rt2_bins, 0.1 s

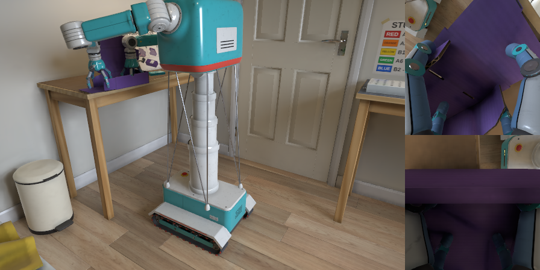R 469 27 817, 1 0 -100, -62 78 -1, 89, tips 0 -51 123, 52 0 123, 0 52 123, -51 0 123. L 491 238 837, 8 -14 -99, 12 98 -13, 110, tips 0 62 123, 66 0 123, 0 -62 123, -62 0 123. Base. Camera -737 1162 1133, 50 -78 -38, -84 -54 0

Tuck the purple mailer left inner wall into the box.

0 128 128 128 128 128 128 70 128 128 128 128 128 128 128 128 128 128 128 128 128 128 128 128 128 128 64 128 127 128 128 128 128 128 132 128 132 128 128 128 128 128
